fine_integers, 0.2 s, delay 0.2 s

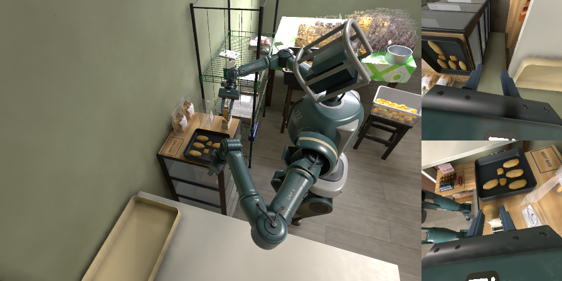R 502 -99 1007, -8 72 -68, 99 11 0, 33. L 393 304 1047, 41 -4 -91, 9 100 0, 42. Base. Camera 100 809 1874, 33 -58 -74, -90 -42 -8
50167,-9903,100656,-16274,-18184,-7018,3309,39295,30435,104747,1185,27131,-272,4172,0,0,0

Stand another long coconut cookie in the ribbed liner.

50103,-9679,96130,-16268,-18196,-7026,3191,39301,30405,104786,1187,27129,-259,4172,-6,4,-2
